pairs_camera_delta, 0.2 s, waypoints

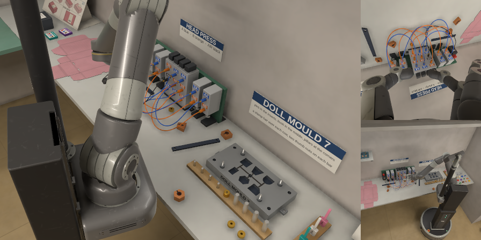R -170 -178 1420, 29 19 94, -56 -76 33, 32, tips 0 -29 158, 30 122 159, 0 27 160, -30 122 159. Base. Camera 1107, 6 -75 -66

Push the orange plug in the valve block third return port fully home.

position x=-5 y=+6 z=-18 rotation rx=-3.7 ry=-1.1 rz=+0.1 thumb thumb_x=+0 thumb_y=+0 thumb_z=+0 index index_x=+0 index_y=+3 index_z=-3 middle middle_x=+0 middle_y=+0 middle_z=+0 ring ring_x=+0 ring_y=+3 ring_z=-3 | base forward=+0 left=+0 turn_left=+0.0
